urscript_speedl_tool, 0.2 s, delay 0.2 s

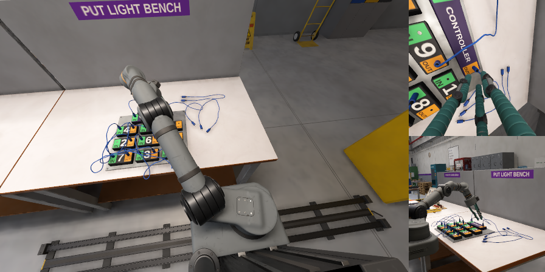R -240 602 628, 13 91 40, -54 -28 79, 29. Base. Head -8 55. Camera 709, 0 82 57, 100 0 0

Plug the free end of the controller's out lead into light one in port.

speedl(in_tool([-0.105, -0.068, -0.037, -0.15, 0.35, 1.47]), a=5)
rq_move(198)
set_base([0.000, 0.000, 0.00])
set_head([0.00, 0.00])
